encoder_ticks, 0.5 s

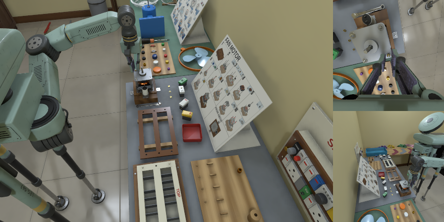R joints -106 105 75 101 72 102 106, 514 383 131, 0 0 -100, -97 24 0, 14. Torso joints 554. Base. Camera 571 -477 770, 6 66 -75, 99 -14 -4
844,3242,2902,3192,2867,3203,3248,14,554,0,0,2048

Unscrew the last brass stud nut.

859,3210,2875,3195,2894,3233,3824,6,555,0,0,2048
